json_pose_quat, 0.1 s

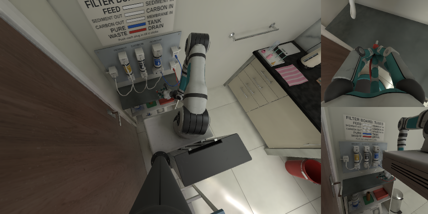R 477 16 90, 60 54 -59, -14 -66 -74, 9, tips 0 -12 147, 12 -4 147, 8 10 147, -6 12 148, -12 -5 148. Base. Camera -4 168 1013, 34 -11 -93, -31 -95 0
{"arm": {"position": [0.477, 0.016, 0.090], "rotation": [0.366, -0.871, 0.192, -0.265], "gripper": 0.009, "thumb": [0.000, -0.012, 0.147], "index": [0.012, -0.004, 0.147], "middle": [0.008, 0.010, 0.147], "ring": [-0.006, 0.012, 0.148], "little": [-0.012, -0.005, 0.148]}, "base": [0.000, 0.000, 0.000]}

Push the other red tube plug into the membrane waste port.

{"arm": {"position": [0.512, 0.016, 0.116], "rotation": [0.375, -0.849, 0.243, -0.282], "gripper": 0.000, "thumb": [0.000, -0.011, 0.146], "index": [0.011, -0.003, 0.147], "middle": [0.006, 0.009, 0.146], "ring": [-0.007, 0.002, 0.143], "little": [-0.006, 0.000, 0.144]}}
